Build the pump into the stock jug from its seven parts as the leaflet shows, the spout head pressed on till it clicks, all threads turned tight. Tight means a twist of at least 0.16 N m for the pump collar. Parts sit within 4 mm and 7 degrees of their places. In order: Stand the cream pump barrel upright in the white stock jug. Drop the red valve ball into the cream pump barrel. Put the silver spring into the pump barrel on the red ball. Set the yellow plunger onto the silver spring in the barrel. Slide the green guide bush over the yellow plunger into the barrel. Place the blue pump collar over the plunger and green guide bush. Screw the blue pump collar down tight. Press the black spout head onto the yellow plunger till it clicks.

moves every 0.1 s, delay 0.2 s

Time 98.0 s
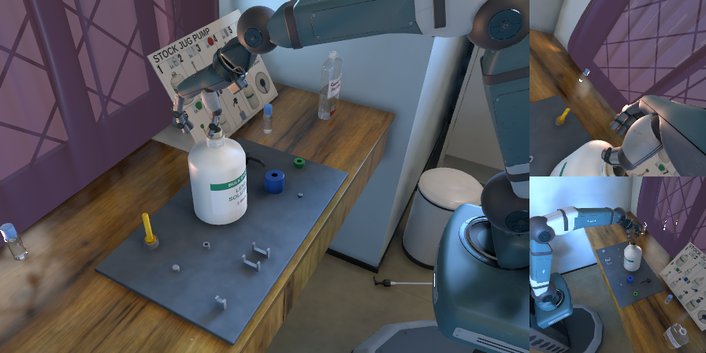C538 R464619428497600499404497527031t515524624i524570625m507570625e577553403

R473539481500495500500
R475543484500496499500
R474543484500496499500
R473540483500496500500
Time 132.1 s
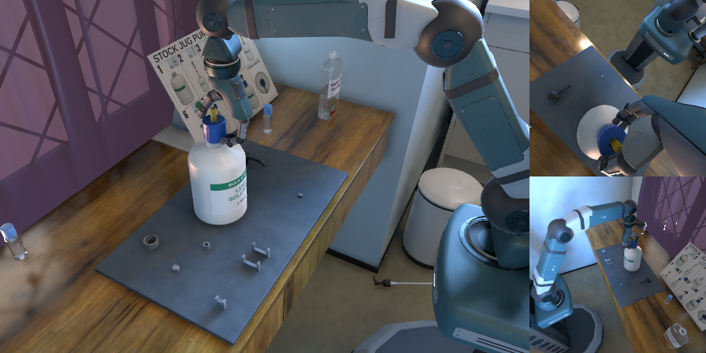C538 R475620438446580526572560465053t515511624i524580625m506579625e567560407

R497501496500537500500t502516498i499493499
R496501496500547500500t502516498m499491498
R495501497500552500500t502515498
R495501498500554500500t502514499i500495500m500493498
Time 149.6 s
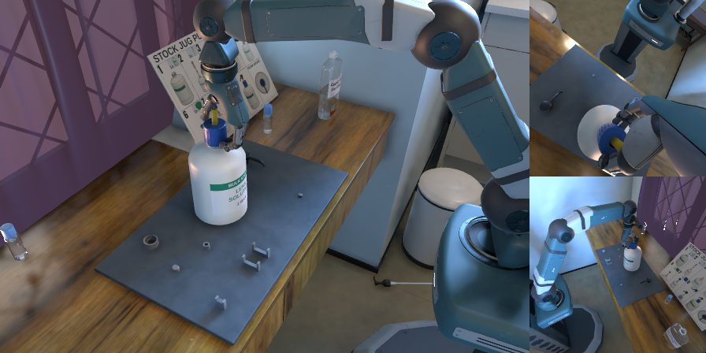C538 R475622438458580543555561443052t515514624i524581625m506582626e564561406

R494501498500554500500
R494501499500555500500t501511499m500494498
R494501500500556500500
R494501502500557500500
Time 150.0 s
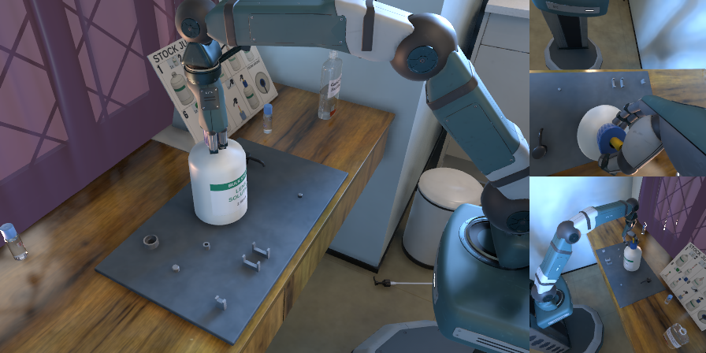C538 R474622437500580560500560420052t515514624i524581626m506581626e557567408

R494501503500557500500
R495501504500557500500t504511499
R496501505500558501500
R497501506500559501500
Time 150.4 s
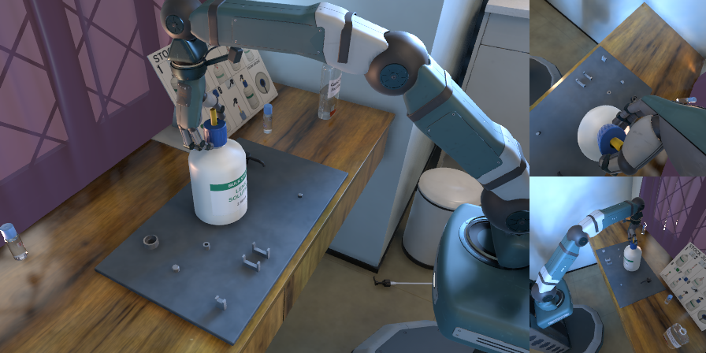C538 R473622438544580542443560445052t513514624i524580626m506581625e550575411

R499501507500559500500t505512499
R500501507500558500500
R501501506500558500500
R503500506500559501500t504513499m500493499
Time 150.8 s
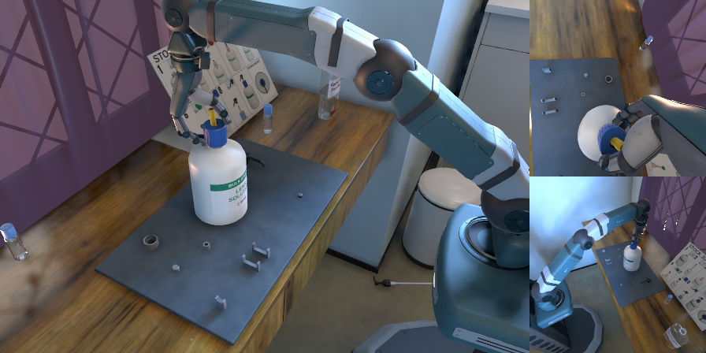C538 R473622438561579495421561506052t514514624i524581626m506581625e548578415

R504500505500559501500
R505501505500558501500
R505501503500557500500m500493498
R506501502500556500500
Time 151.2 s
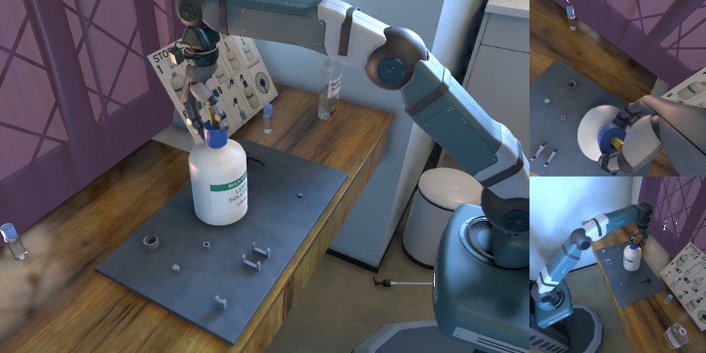C538 R474622439537580453451560563051t515514624i524581626m506582626e554572416

R506501501500556500500
R506501500500555500500
R506501499500554500500
R505501498500553500500
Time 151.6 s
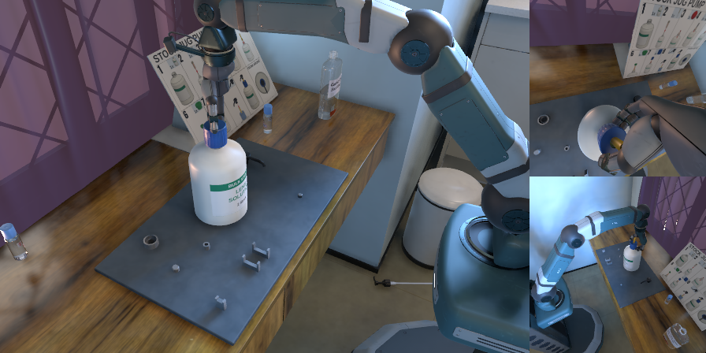C538 R474622439492580440510560579052t515515624i524581626m506582626e562565414

R504501497500553500500
R504501496500553500500
R503501495500552500500
R502501494500551500500
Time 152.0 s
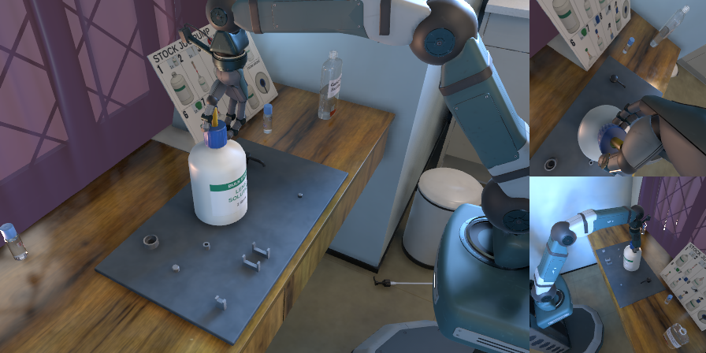C538 R475622439453580462562560550051t515515624i524581626m506582626e568560410

R501501495500548499500
R500501496500540499500
R499501497500528499500
R500501499500514500500
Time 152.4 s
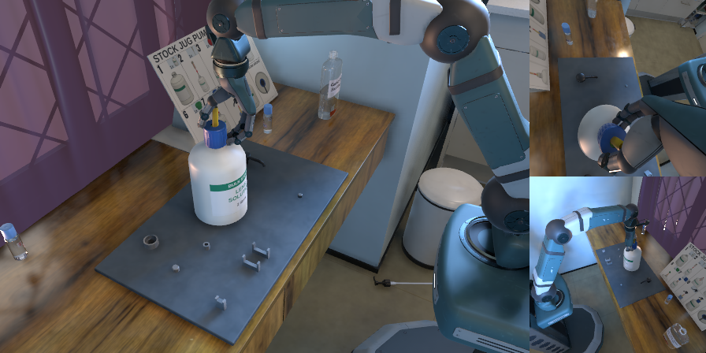C538 R475622438440580499580560502052t515515624i524582626m506582625e569559408

hold
hold
hold
Rt502508499i499496500m500495499
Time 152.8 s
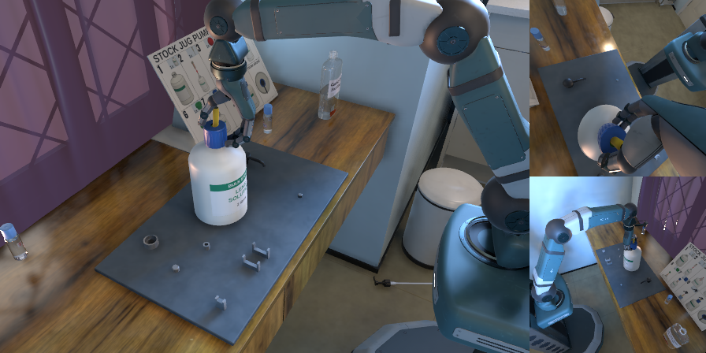C538 R475622438440579506579561492052t515515624i523582626m506582626e569559407

Rt501502500i500499500m500499500
Rt500498500i500502500m500502500
Rt500498500i500502500m500503500
R499501500i500502500
hold
R500500500500495500500t500496500i500504500m500502500
R500499503500480500500i500505500
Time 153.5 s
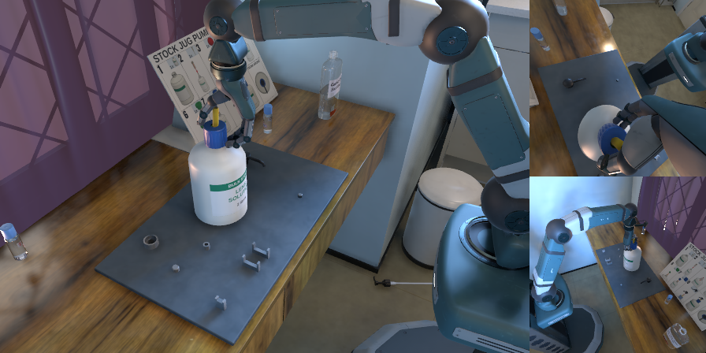C538 R475623438440580506579560492057t515512624i524584626m506585625e568559407

R499499505500464500500t500493500i500505500m500503500
R499499506500454500500t500496500i500501500
R498500505500450500500m501502500
R497499504500448500500
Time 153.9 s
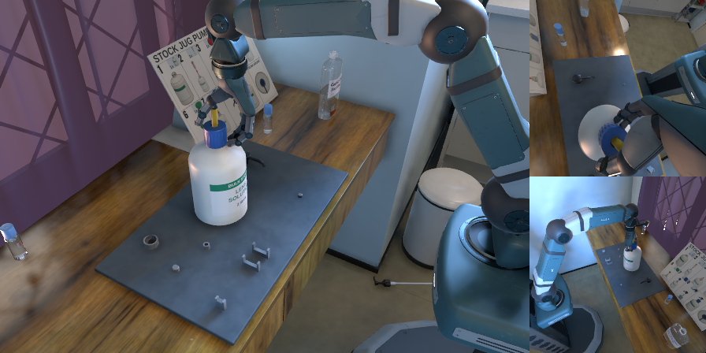C538 R475623439442580485577560519065t515507624i524589626m506587625e568559409

R496499504500448500500
R496500504500448500500
R495500502500448500500
R494500501500448501500
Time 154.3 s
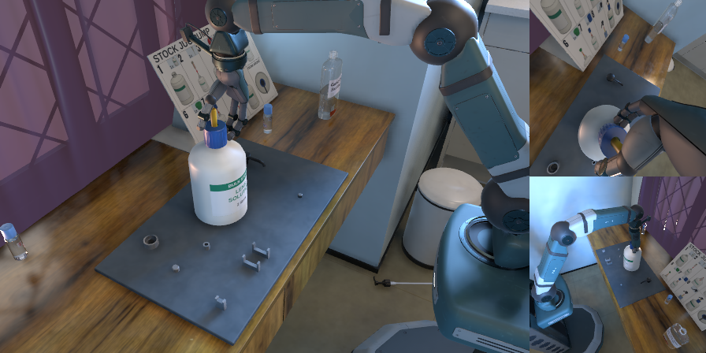C538 R475622439467580450545560566067t515506624i524588626m507588625e565562412

R494500500500448501500
R495500500500448500500
R495500498500448501500
R496500497502448503500
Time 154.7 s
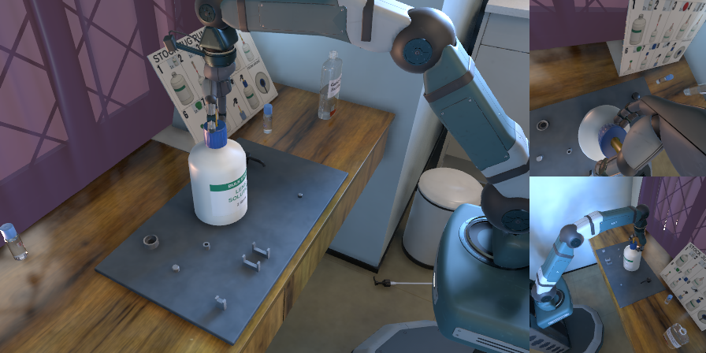C538 R474622439509580441487560579067t515506624i524588626m507588625e558568415

R499499495504449507500
R502498494510452514500
R504497493515456521500
R506496493519460526500
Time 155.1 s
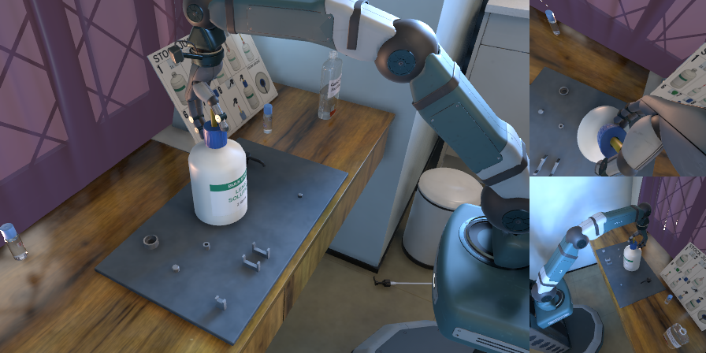C538 R474622439541584464434554552067t515506624i524588626m507588625e559567413

R506497494523462527500t500502500m500499500
R505498494527463526500t500506500i500498500m500497500
R504499494529465523500t500503500i500496500m500496500
R503500495529467515500t500504500i500498500m500498500
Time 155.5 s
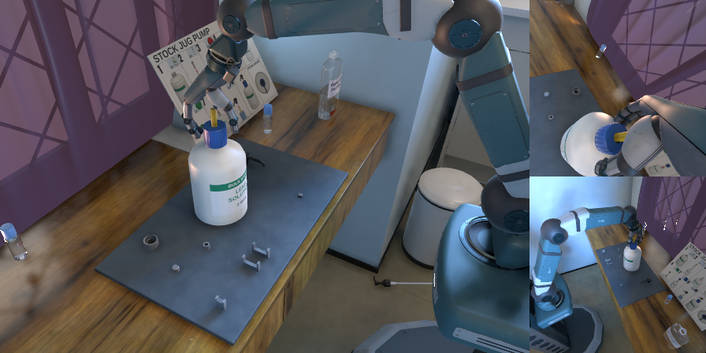C538 R475622438516598510402515512066t515507624i524588626m507588625e581552404

R501501496526473508500t500501500m500499500
R500501498515485503500t500504500i500496500m500495500
R500500499505495501500t500504500
Rt500504500i500496500m500495500
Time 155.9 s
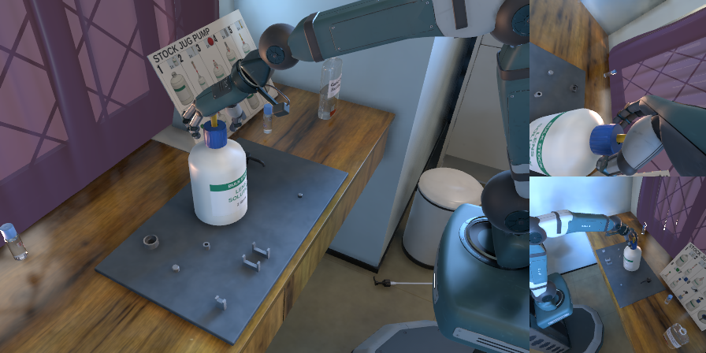C538 R474621438486587547404499472059t515511624i524585626m507585626e590549400

Rt500504500i500495500m500495500
Rt500504500i500495500m500495500
Rt500504500i500495500m500495500
Rt500504500i500495500m500495500
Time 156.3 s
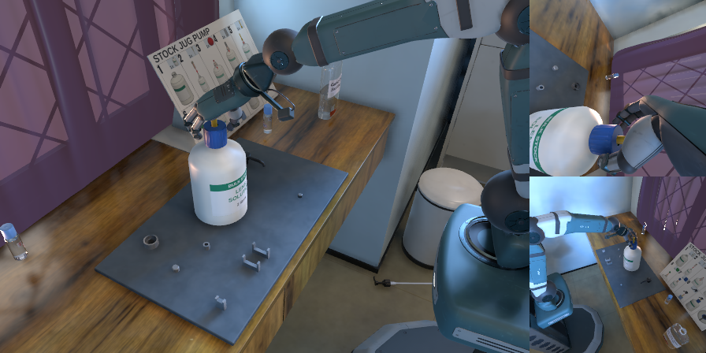C538 R474621438485587548404500471048t515515624i524580626m506578626e590549400

Rt500499500i500495500m500495500
Ri500494500m500499500
Rt500505499i500498499m500498499
Rt501512498i500496499m500495498
Rt501518497i499494499m500492498
Ri499493499
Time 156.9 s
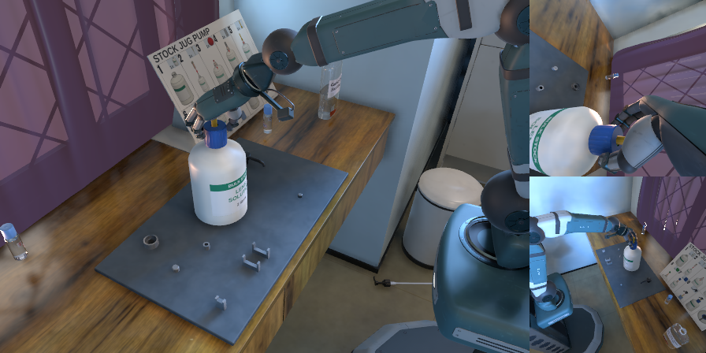C538 R474621438485587548404500471041t515518624i524574625m507574625e590549400

Ri499492499m500492498
Rt501516497
Rm500491497
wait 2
R500500500495504498500
R500499501490510497500
R500499502485516497500
R500498502481521497500
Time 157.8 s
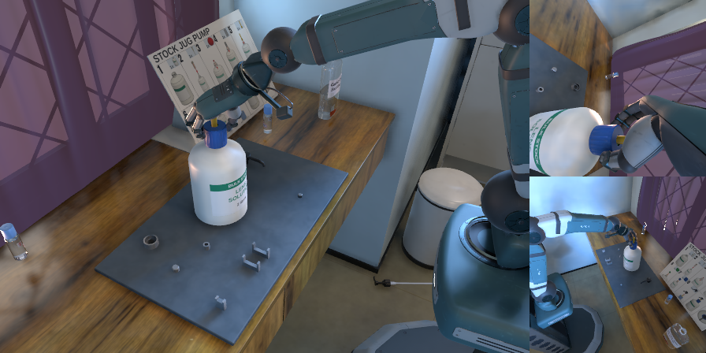C538 R474621438490590542403500477040t514518624i524574626m507573625e589549401

R499499503479524498500
R500499504479527500500t504516497m499491498
R501499504479529503500
R502499504479530504500
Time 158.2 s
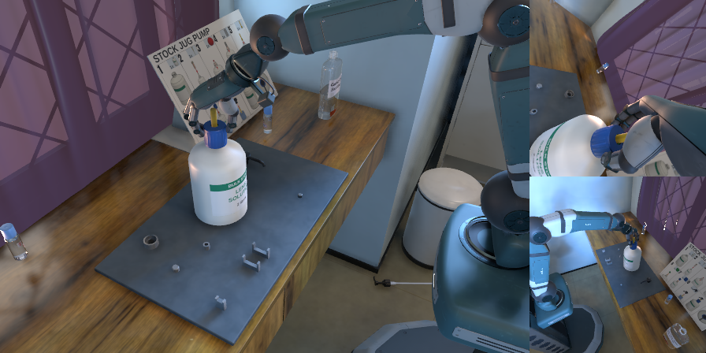C538 R474621438501599517400499509040t512519624i524573626m507574625e585550403

R502500504480530506500t508516497
R503500505481530508500
R504500504482529511500
R505501504482527512500t511516497i498492498
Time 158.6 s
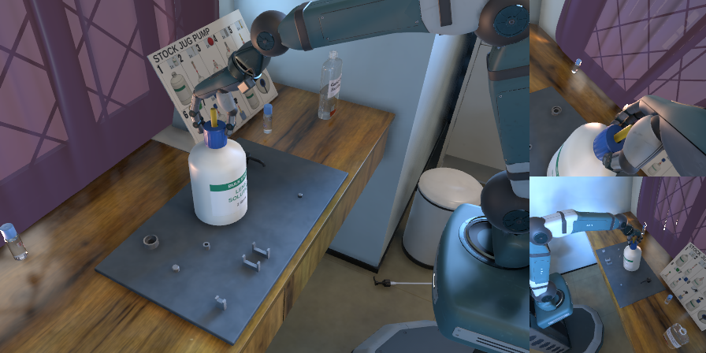C538 R474621438493599489413500549040t510519624i524573626m506575625e586550403

R506502504484525514500t507515497m499489497
R506502504485523514500
R506502503487519513500
R505502503490514511500
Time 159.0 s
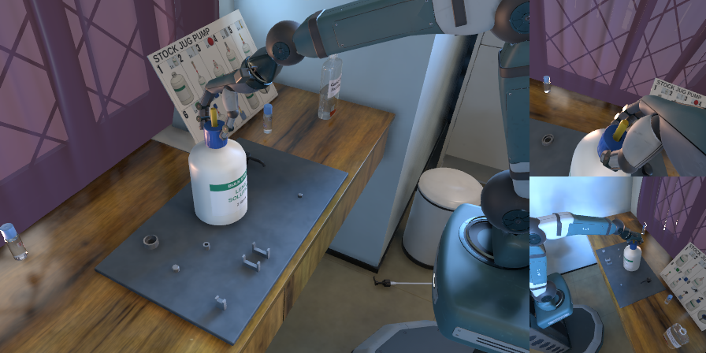C538 R474621438468591474435499576038t517520624i524572625m506576625e591548402

R504502502
R502501500498503502500t502513498i499494499
hold
hold
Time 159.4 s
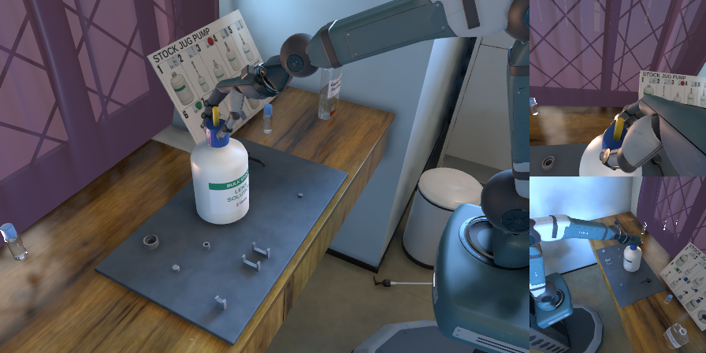C538 R475621439456585471445500583038t517521624i523572625m506576625e593548401

Rt502510498i499495499m500490498
Rt501503500i500498500m500497500
Rt500499500i500501500m500501500
Rt500497500i500503500m500503500
Rt500495500i500505500m500504500
Rt500490500i500511500m500508500
R501500500t499492500i500511499m500508499
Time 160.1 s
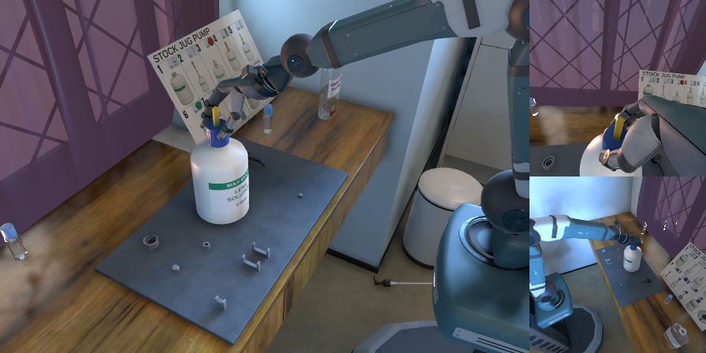C538 R475622438456585471445500584044t516518624i524576626m506580625e594548401

Ri500506500m500503500
hold
Ri500499500
R500500500501499499500t500499500
R500499501504495495500
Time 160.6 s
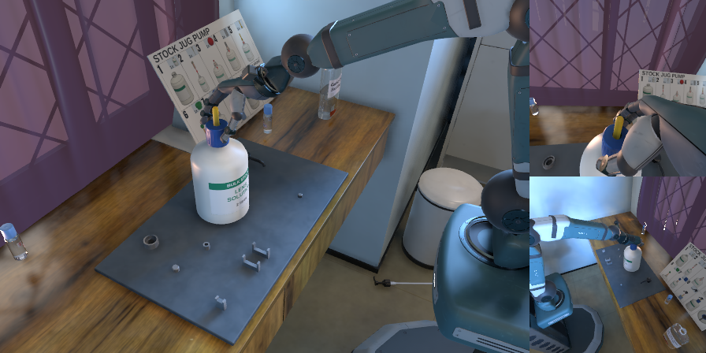C538 R475622438456585471445500584059t516510624i524585626m506585625e594548401

R500498502507490491500
R498498502512484487500
R497499500515478484500
R496499498518472484500
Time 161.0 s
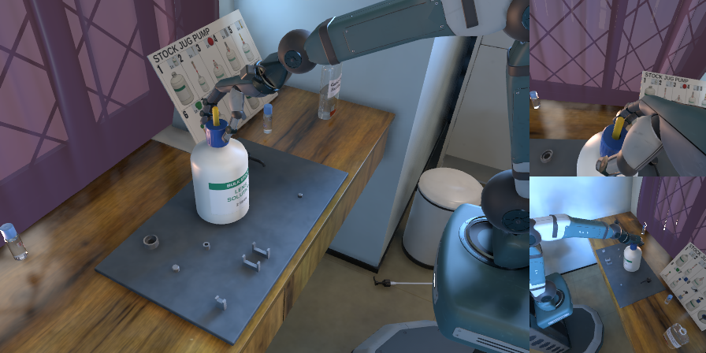C538 R476621439466590473437500578059t516510624i524584625m506584625e591548402

R496499497520469486500
R497499496521468489500
R498499495522467491500t500502500i500499500m500499500
R499499496519471494500t500501500
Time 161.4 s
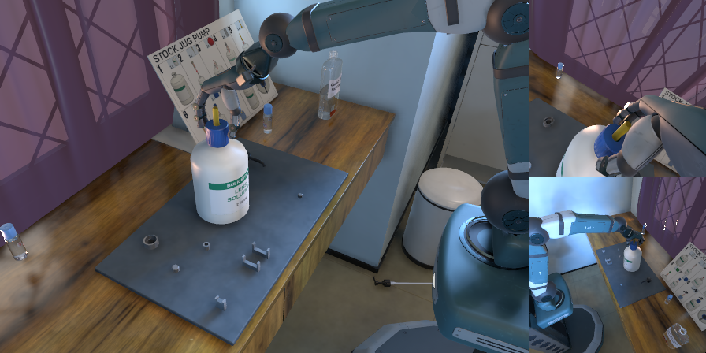C538 R475621439494599491412499547060t516509624i524584625m506584625e586550404

R500500497515478496500t500506500i500495500m500495500
R500501498509487498500i500495500m500495500
Rt499505500i500495500m500495500
Rt499504500i500495500m500495500
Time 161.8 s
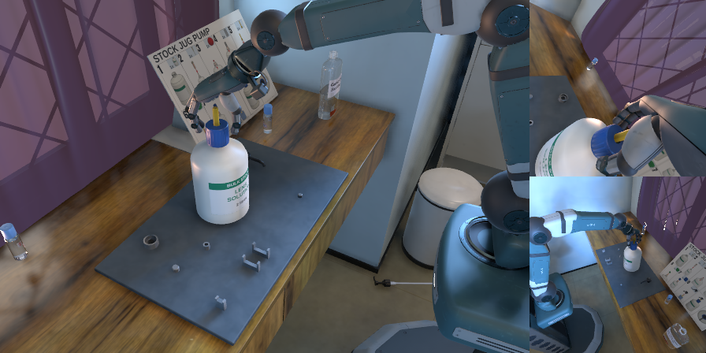C538 R475621439502599516401500512054t516512624i524581625m506582626e585550403

Rt500504500i500495500m500495500
Ri500495500m500495500
Rt500504500i500495500m500495500
Rt500502500i500499500m500498499
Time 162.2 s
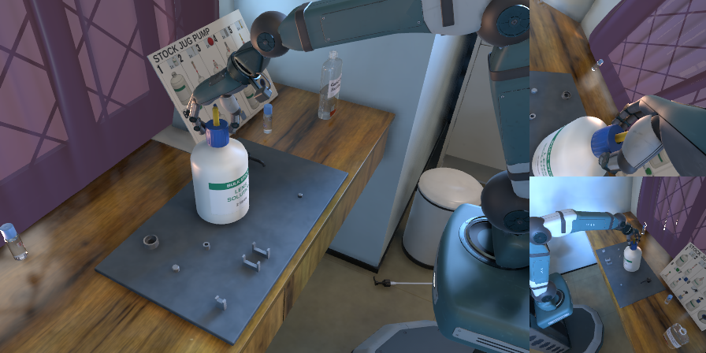C538 R475621439502598517400500510043t515517624i524575625m506576626e585550403

Rt501508499i499497499m500496498
Rt501514498i499495499m500494498
Rt501516497i499493499m500493498
Rt501516497i499492499m500492498
Rm500491498
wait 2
R500500500499501500500
R500501500498503500500
R500501501495508501500
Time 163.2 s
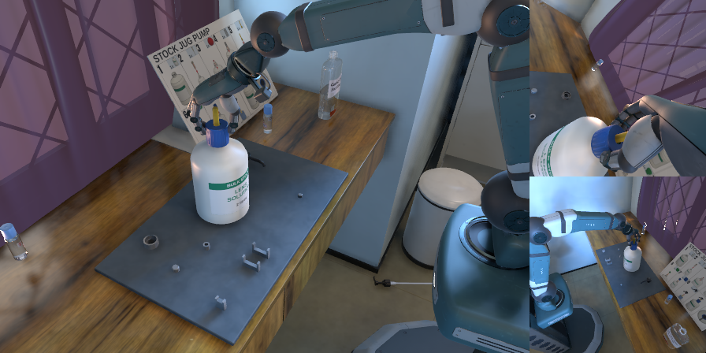C538 R475621439502599517401500510040t514519624i524574625m506574625e585550403

R500501502492512502500
R500501503489516502500
R501501504487519503500t505516497
R501501504488518504500
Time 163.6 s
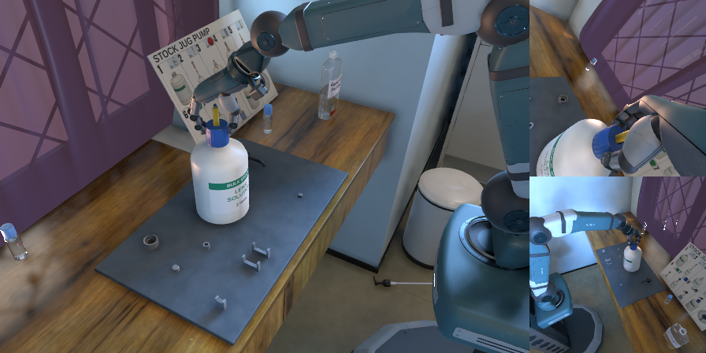C538 R475622438501600506403499525040t512519624i524573625m506574625e585550403

R502501504490515504500
R502501503494509502500t508516498
hold
R501501503
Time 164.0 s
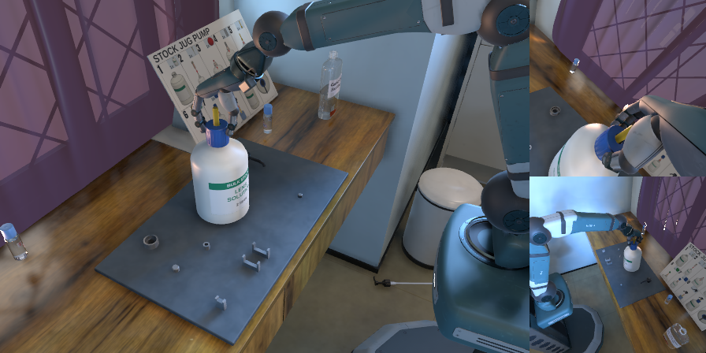C538 R475622438496600493410500544039t511519624i524572625m507576625e586550403

Rt509515497m499489497
Rt507512498i499496499m499492498
Rt502504500i500499500m500497500
Rt499499500i500501500m500501500
Rt499497500i500503500m500503500
Rt500495500i500505500m500505500
Rt502490500i499511500m500510500
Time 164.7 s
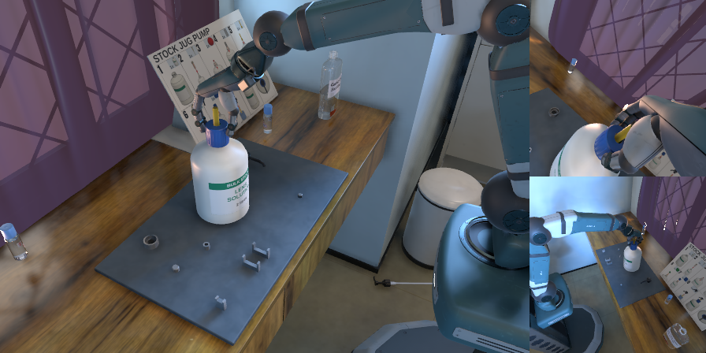C538 R475622439496600492410500545043t511517624i524574625m507577626e586550404

Rt503493500m500506500
Rt503496500i500506500
hold
hold
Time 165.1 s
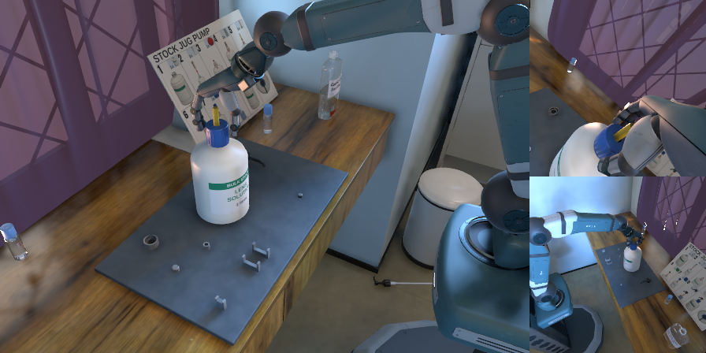C538 R475622439496600492411500545059t514510624i524584625m507585626e586550404

R500497500t501499500
R500485500i500501500
R500472500m500501500
R501466500
R501468500t500499500i500501500
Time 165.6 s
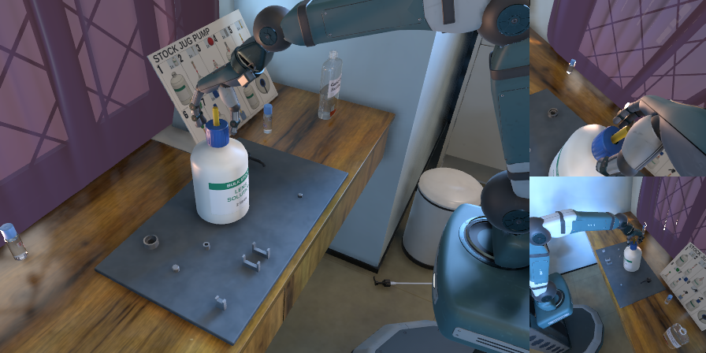C538 R475616439496600492411500545060t515509624i524585625m507585626e587550403

R500479500
hold
hold
hold
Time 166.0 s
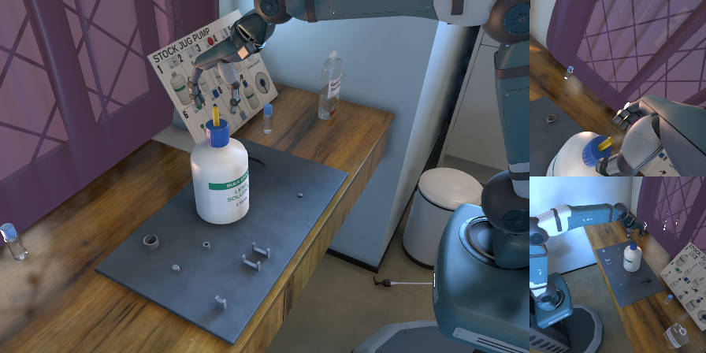C538 R475607439496600492411500545062t515508624i524585625m507585625e588549403

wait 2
Ri499501500m500499500
Rt500495501i498506501m499488496
Rt500488501i495513501m498470481
Rt500483499i494514499m499464463
Rt501485498i494513497m500472460
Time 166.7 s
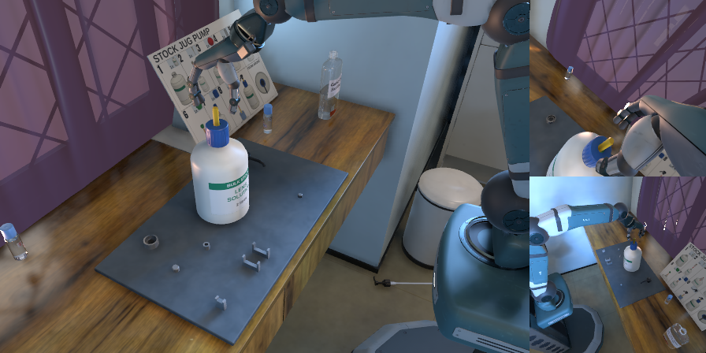C538 R475607439496600492411500545063t515506625i523589626m506579623e588549403

Ri496508497m501486471
Rm501495487
Rm501498493
Rm500500495
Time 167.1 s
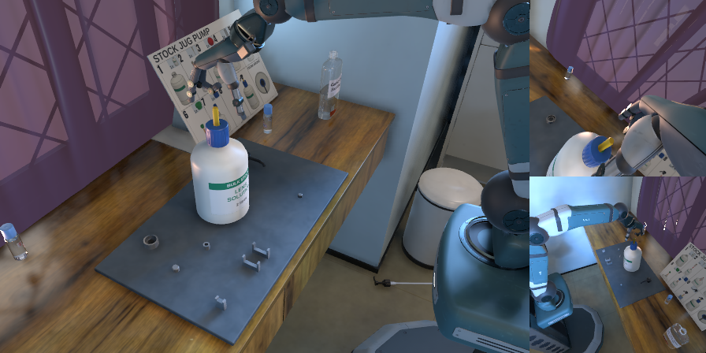C538 R475607439496600492411500545070t515489623i516605624m506544581e588549403

hold
hold
Rm500500499
Rt500502501i500498501
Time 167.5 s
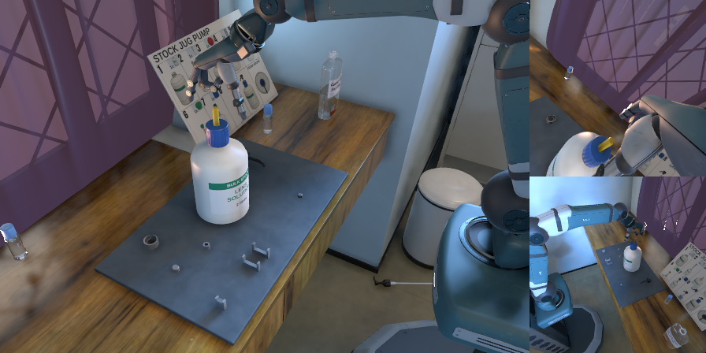C538 R475607439496600492411500545071t516488623i516606623m506544575e588549403

R502506505502499500500t499516501i499481502
R504516513506496500500
R506527522510492500500t500512501
R508535528514490500500i500490500
R509540531515489500500t500505499i500495500
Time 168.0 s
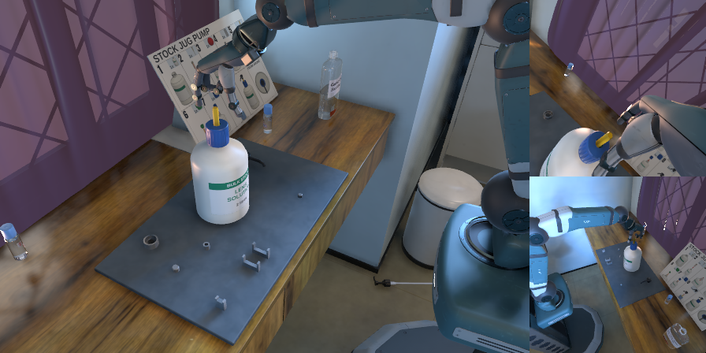C538 R477613444496600500408497539048t515502626i515587625m506543574e588550404

R509541530516488500500t500500498i500496500
R508540528516489499500t500505499i500496500
R508539526516489499500t500508500i500496500
R508537525515489498500t500509500
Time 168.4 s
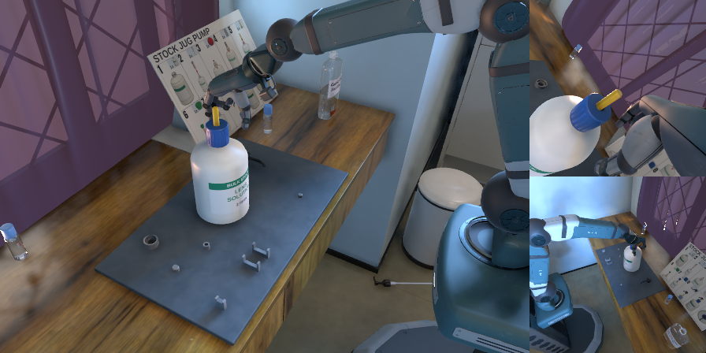C538 R480630457495598521403491522041t515506625i515582626m506543574e586550407

R508535523516489498500t500501500i501496500
R508534522516489498500t500505499i501490499m500500497
R508534521516489497500t500500499i500498500m501500500
R507535521516490497500t500508499i500494499m500500499
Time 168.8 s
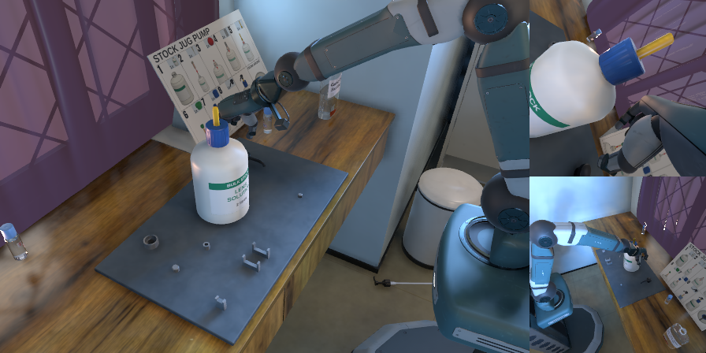C538 R483645467494591541401491505032t515513625i516576625m506543574e582553411

R507535520516490497500t500501500i499506500m500500502
R507533519515491497500
R506529517514492497500
R505521512510494498500i500502500
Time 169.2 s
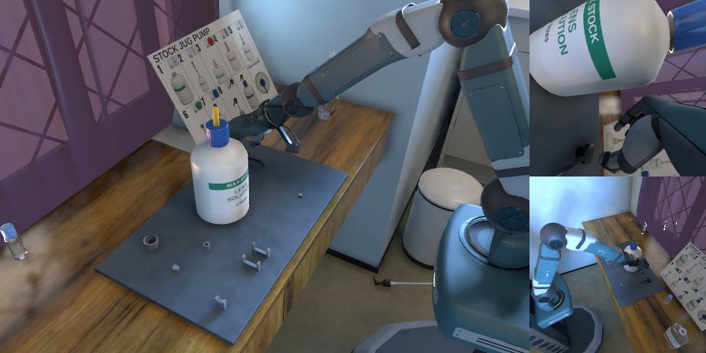C538 R486658475491580559401497489028t515517624i515576625m506543574e576557416

Rt500499500
hold
R500499501500500500500
Rt500501500i500499500
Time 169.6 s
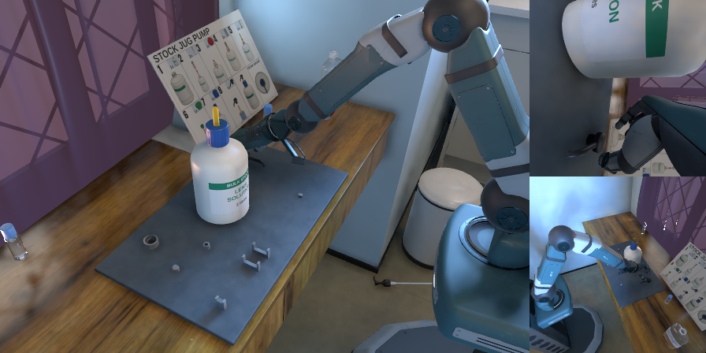C538 R487663479489574566401500484030t515516624i515578625m506543574e573559419

R499505503t500504500i500497500m500500499
R499513506500501500500t501508499i501493499m500500497
R498518509t500503500i500497500m500500499
R498519510500502500500t501508499i501492499m500500498
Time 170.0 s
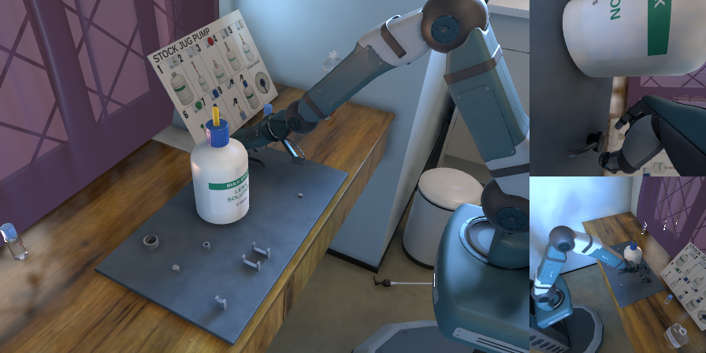C538 R487666480490574566401500484025t515519624i515575625m506543573e572560420

R499513507t500497501i500502501m500500502
R500506503
R500501500
Rt499501500i499499500
